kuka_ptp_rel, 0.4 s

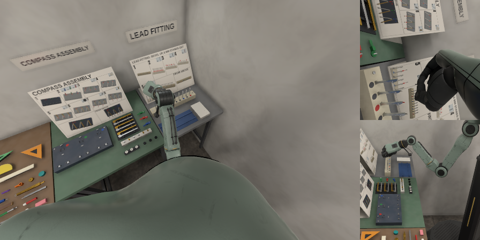R joints -25 17 117 14 -74 -56, 631 306 949, 64 0 -76, 24 95 21, 0, tips 21 49 129, 26 60 130, 8 53 85, -13 49 75. Torso joints 564. Base. Head 14 56. Camera 99 18 1532, 54 14 -83, 25 -97 0

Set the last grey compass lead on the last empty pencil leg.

PTP_REL {A1 3.15, A2 -2.23, A3 0.19, A4 11.05, A5 1.22, A6 -14.75}
